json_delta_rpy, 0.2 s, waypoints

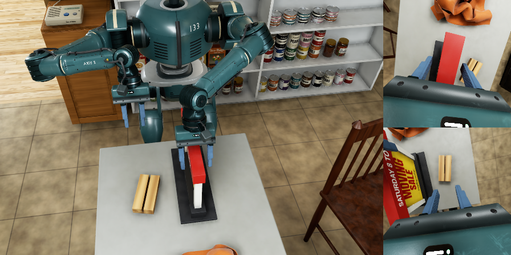R 445 -177 253, 39 -1 -92, 0 -100 1, 40. L 601 -6 209, 34 -1 -94, -1 -100 0, 70. Base. Camera 1253 -115 1045, -69 10 -72, 15 99 0

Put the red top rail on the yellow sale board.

{"right": {"position": {"x": -0.1, "y": 0.0, "z": 0.0}}, "left": {"position": {"x": -0.3, "y": 0.1, "z": 31.1}, "rotation": {"roll": 0.0, "pitch": -0.1, "yaw": 0.0}}}
